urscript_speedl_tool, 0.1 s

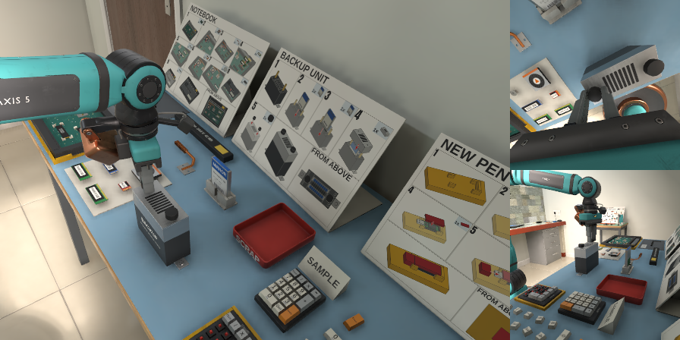R -180 518 583, 0 100 0, 42 0 -91, 23. Camera 651, 5 63 78, 100 -8 0

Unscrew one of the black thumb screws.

speedl(in_tool([0.000, 0.000, 0.000, 0.01, -0.01, 2.00]), a=5)
rq_move(175)
